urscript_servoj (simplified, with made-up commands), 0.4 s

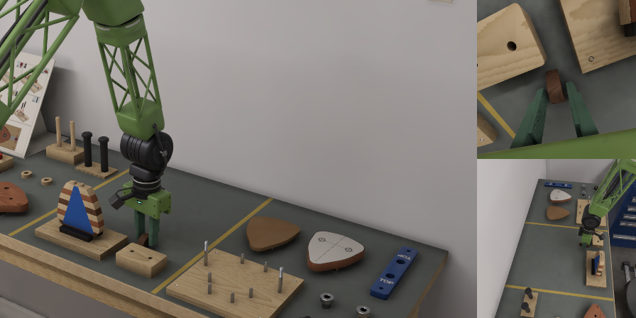R joints 1 42 124 1 15 -1, 713 -12 11, -1 0 -100, 2 100 0, 32. Torso joints 684. Base. Camera -346 -1028 883, 74 53 -41, 60 -80 4
servoj([0.0204, 0.7318, 2.1597, 0.0142, 0.2567, -0.0166])
rq_move(178)
set_torso([0.684])
set_base([0.000, 0.000, 0.0000])

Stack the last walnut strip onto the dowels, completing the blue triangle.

servoj([0.0187, 0.7428, 2.1645, 0.0070, 0.2355, -0.0080])
